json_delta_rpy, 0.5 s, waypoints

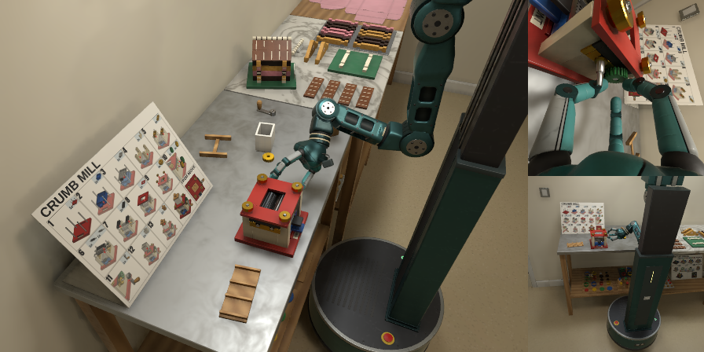R 357 237 942, 51 79 -33, 78 -27 56, 26, tips 0 -23 152, 18 10 153, -19 11 153. Base. Camera 89 965 1700, 28 -67 -69, -92 -39 0

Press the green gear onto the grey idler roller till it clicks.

{"arm": {"position": {"x": 0.5, "y": -2.5, "z": -0.5}, "rotation": {"roll": -0.2, "pitch": 0.1, "yaw": 0.1}, "grip": 0.33, "thumb": {"thumb_x": 0.0, "thumb_y": -7.8, "thumb_z": 0.0}, "index": {"index_x": 12.6, "index_y": 7.1, "index_z": 0.5}, "middle": {"middle_x": -8.0, "middle_y": 4.0, "middle_z": 0.0}}}
